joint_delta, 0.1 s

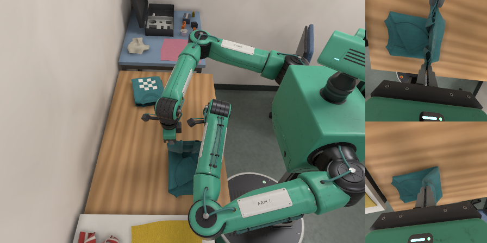R joints 95 21 -98 94 -82 87 73, 563 -40 166, -9 -5 -99, 0 -100 5, 3. L joints 77 14 -81 118 76 -99 101, 417 -45 163, 9 -5 -99, -2 -100 5, 5. Torso joints 628. Base. Camera 566 560 999, -5 -65 -76, -100 1 5

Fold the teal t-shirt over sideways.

R499468491481495510514497 L486535504525489519490502 B500500500
